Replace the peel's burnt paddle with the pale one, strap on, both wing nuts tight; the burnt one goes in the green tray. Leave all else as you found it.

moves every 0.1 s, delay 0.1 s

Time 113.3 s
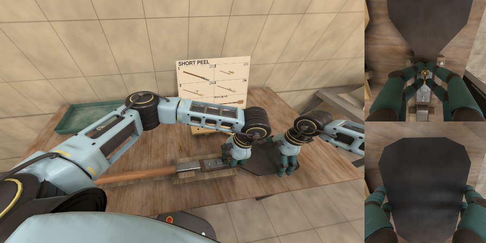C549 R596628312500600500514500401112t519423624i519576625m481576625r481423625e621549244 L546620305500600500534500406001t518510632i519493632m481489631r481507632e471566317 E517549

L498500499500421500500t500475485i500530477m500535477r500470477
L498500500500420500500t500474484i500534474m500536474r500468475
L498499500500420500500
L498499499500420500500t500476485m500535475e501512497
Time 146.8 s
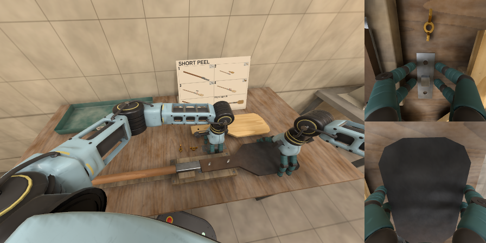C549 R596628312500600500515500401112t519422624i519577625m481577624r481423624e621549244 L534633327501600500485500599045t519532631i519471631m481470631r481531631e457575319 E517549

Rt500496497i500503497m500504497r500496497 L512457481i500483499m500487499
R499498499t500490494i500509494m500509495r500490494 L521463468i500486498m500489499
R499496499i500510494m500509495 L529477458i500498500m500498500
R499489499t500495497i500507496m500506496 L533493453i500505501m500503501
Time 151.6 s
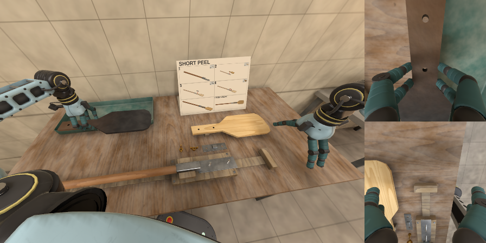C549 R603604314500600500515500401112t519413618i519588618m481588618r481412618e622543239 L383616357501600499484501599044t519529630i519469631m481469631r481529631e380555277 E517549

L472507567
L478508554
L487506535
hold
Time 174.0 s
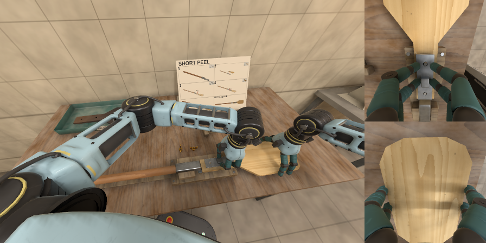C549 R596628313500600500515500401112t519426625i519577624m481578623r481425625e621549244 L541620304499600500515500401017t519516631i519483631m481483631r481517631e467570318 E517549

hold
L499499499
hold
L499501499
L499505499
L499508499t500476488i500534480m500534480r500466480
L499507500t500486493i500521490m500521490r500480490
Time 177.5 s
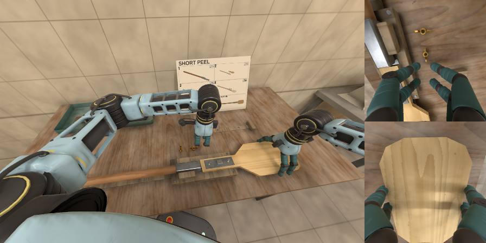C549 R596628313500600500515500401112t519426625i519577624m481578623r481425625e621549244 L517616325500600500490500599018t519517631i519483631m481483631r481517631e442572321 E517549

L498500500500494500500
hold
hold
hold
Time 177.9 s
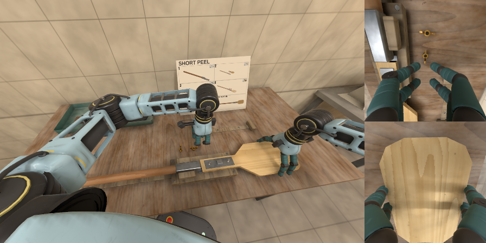C549 R596628313500600500515500401112t519426625i519577624m481578623r481425625e621549244 L517616326500600500485500599018t519517631i519483631m481483631r481517631e441572321 E517549

Rt499528508m501456510r501533508
L495508499500503500500
L489522498500506500500
L485533497500507500500
L486535497500506500500
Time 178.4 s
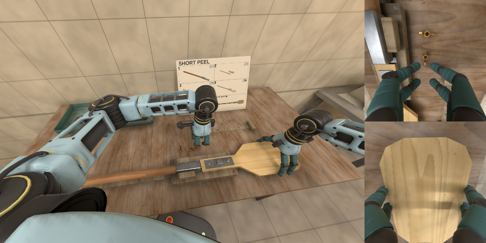C549 R596628313500600500515500401112t518426625i519577624m481578623r481425625e621549244 L515621325500600500489500599018t519517631i519483631m481483631r481517631e439574320 E517549

L490532497t500495500i500505500m500505500r500495500
L495527498500502500500
L497520499t500494500i500506500m500506500r500494500
L499512499t500494500i500506500m500506500r500494500
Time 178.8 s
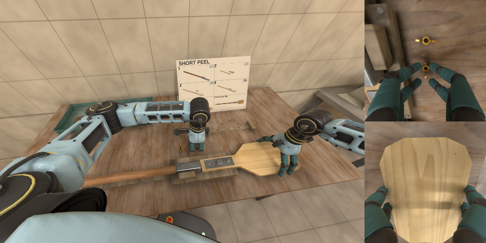C549 R596628312500600500515500401112t518426625i519577624m481578623r481425625e621549244 L513631325500600500492500600009t519512631i519488631m481487631r481512631e436578319 E517549

Lt500494500i500506500m500505500r500494500
Lt500494500i500506500m500506500r500494500
Lt500499499i500502499m500504499r500499499
Lt500496498i500506497m500506497r500494497
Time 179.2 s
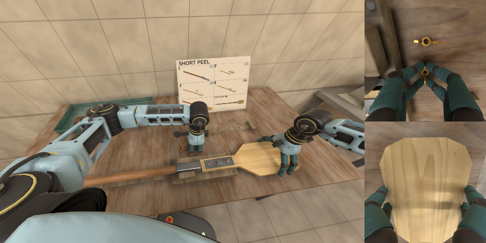C549 R596628313500600500515500401112t518426625i519577624m481578623r481425625e621549244 L512632325500600500492500600001t519508632i519491632m481491632r481509632e436579319 E517549

Lt500493496i500511494m500510494r500489494
L499500500t500490495i500514493m500512493r500486493
Lt500491496m500512494r500487494
hold
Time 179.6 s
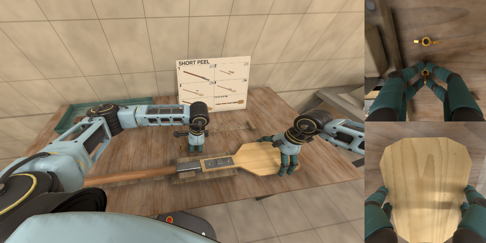C549 R596628313500600500515500401112t518426625i519577624m481578623r481425625e621549244 L512632325500600500493500600000t519507631i519492631m481492630r481508631e436579319 E517549

L499494499
L500485499
L502473497500494500500
L504463495500484500500
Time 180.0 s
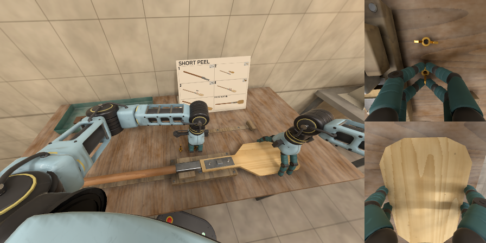C549 R596628313500600500515500401112t518426625i519577624m481578623r481425625e621549244 L512630325500600500492500600000t519507631i519492631m481492630r481508631e436577319 E517549

L509458491500473500500
L515459486500466500500e520482506
L523468478500462500500e526480506
L530479472500460500500
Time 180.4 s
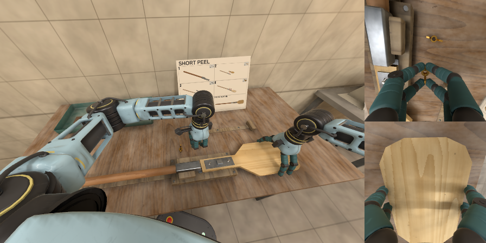C549 R596628313500600500515500401112t518426625i519577624m481578623r481425625e621548244 L516617322500600500464500593000t519507631i519492631m481492630r481508631e441572321 E517549

L535489467500459500500
L537494465499459500500
L531497470500466500500
L520498480500478500500
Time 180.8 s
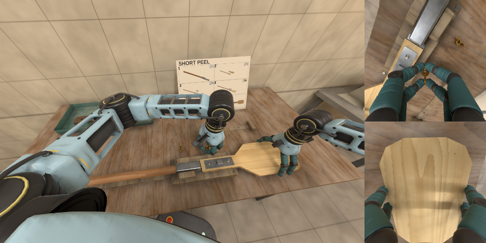C549 R596628313500600500515500401112t518426625i519577624m481578623r481425625e621549244 L527613312499600500427499568000t519507631i519492631m481492630r481508631e454571321 E517549

hold
hold
hold
Rt500529508r500532508 L499500499500500499500
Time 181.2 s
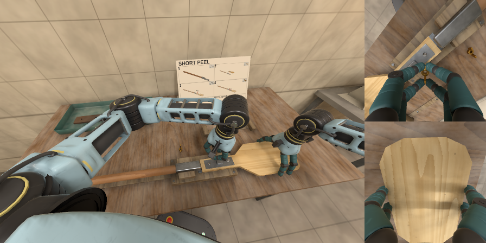C549 R596628313500600500515500401112t518426625i519577624m481578623r481425625e621549244 L531613308499600500418499558000t519507631i519492631m481492630r481508631e457571320 E517549

hold
hold
hold
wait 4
L493502492
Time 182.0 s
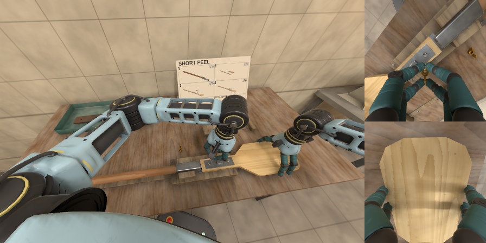C549 R596628313500600500515500401112t518426625i519577624m481578623r481425625e621549244 L531613308500600500418500558000t519507631i519492631m481492630r481508631e457572320 E517549

L488504484
L486505481
L487505484499500500500
L492505490
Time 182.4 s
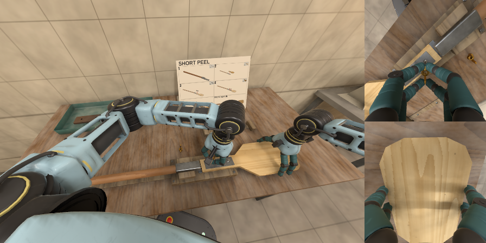C549 R596628313500600500515500401112t518426625i519577624m481578623r481425625e621549244 L528615303500600501418500558000t519507631i519492631m481492630r481508631e454573320 E517549

L495507495
L498508498
L499508499
L499507499
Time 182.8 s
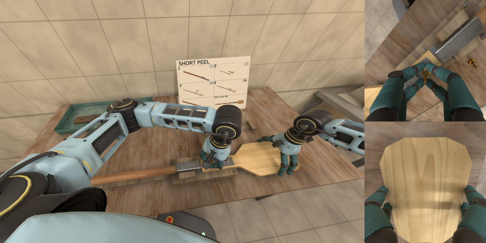C549 R596628313500600500515500401112t518426625i519577624m481578623r481425625e621549244 L527617302500600500418500558000t519507631i519492631m481492630r481508631e453575320 E517549

L499507499
hold
hold
hold
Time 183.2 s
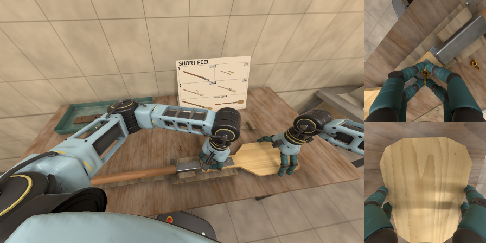C549 R596628313500600500515500401112t518426625i519577624m481578623r481425625e621549244 L527619302500600500418500558000t519507631i519492631m481492630r481508631e453575320 E517549

L499500500
hold
Lm500511495
L499500500
L499502500
L499503500501513499500
Rt500529508r500531508 L499503500500536499500
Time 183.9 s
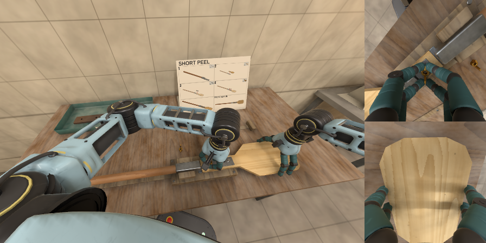C549 R596628313500600500515500401112t518426625i519577624m481577623r481425625e621549244 L527619302500600500420500560000t519507631i519492631m481492630r481508631e453575320 E517549

L500502500500558500500
L500502500500572500500
L500502500501577500500
L500502499501579499500
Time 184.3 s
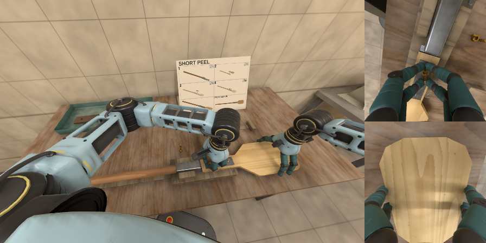C549 R596628313500600500515500401112t519426625i519577624m481577623r481425625e621549245 L527619302500600500487500599000t519507631i519492631m481492630r481508631e453573321 E517549

L500502499500580500500
L500502499500580500500
L500502499500580500500
L500502499500580499500
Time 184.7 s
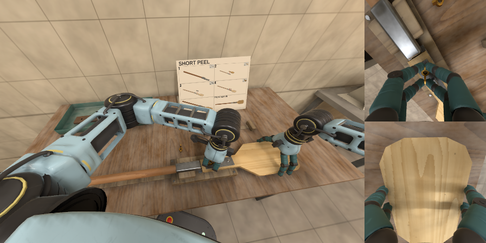C549 R596628313500600500515500401112t519426625i519577624m481578623r481425625e621549244 L527619302500600500568500573000t519507631i519492631m481492630r481508631e453569321 E517549

L500502499500580499500
L500502498500580499500
L500502498500580500500
L500502498500580500500
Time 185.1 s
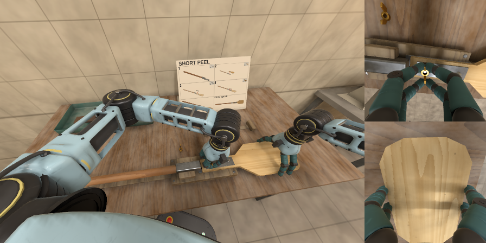C549 R596628313500600500515500401112t519426625i519577624m481578623r481425625e621549244 L527619302500600500600500505000t519507630i519492631m481492630r481507631e453567322 E517549

L500502498500580500500
L499502498500580499500
L499502498500580500500
L499502498500580500500
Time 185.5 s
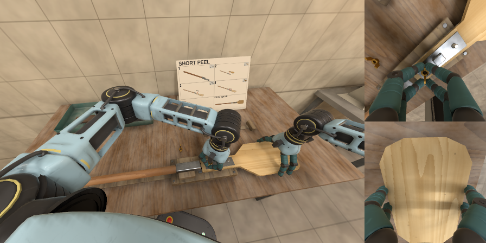C549 R596628313500600500515500401112t519426625i519577624m481578623r481425625e621549244 L527619302500600500568500426000t519506630i519492631m481492631r481507631e453564322 E517549

L499502499499580500500
L499502499499580500500
L499502499499570500500t500497499i500508497m500506498r500494498
L499502499500552500500t501500500i500499500m500499500r500499500
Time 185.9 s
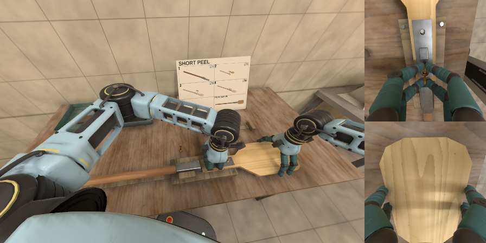C549 R596628313500600500515500401112t519426625i519577624m481578623r481425625e621549244 L527619302500600500488500401000t519507631i519491631m481492631r481507631e453562322 E517549

L499497499500528500500t500502500i500498500m500498500r500502500
L499487499500504500500t500504500i500496500m500496500r500504500
L500483499500479500500t500508500i500494500m500493500r500507500
L500485500500454500500m500495500r500507500
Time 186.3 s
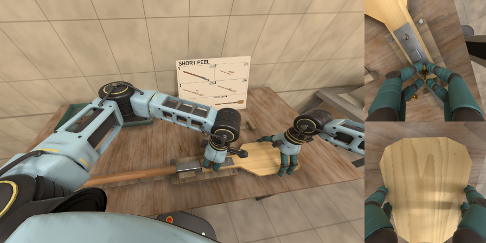C549 R596628313500600500515500401112t519426625i519577624m481577623r481425625e621549244 L527617302500600500473500404008t519511631i519487631m481488631r481511631e453561322 E517549

L500492500500435500500i500497500r500505500
L500497500500425500500
L499499500500421500500t500501500m500499500
L499500500500420500500
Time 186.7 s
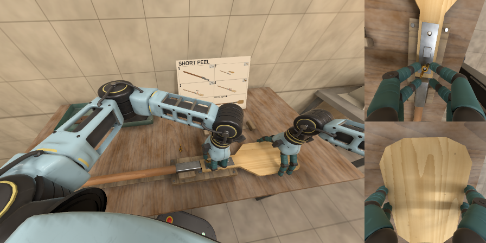C549 R596628313500600500515500401112t519426625i519577624m481577623r481425625e621549244 L527615302500600500547500412016t519515631i519484631m481485631r481516631e453561322 E517549

L499500500500420500500
L499500499500420500500
Rt500530508m500455510r500530508 L499500499500419500500
L499500499500419500500
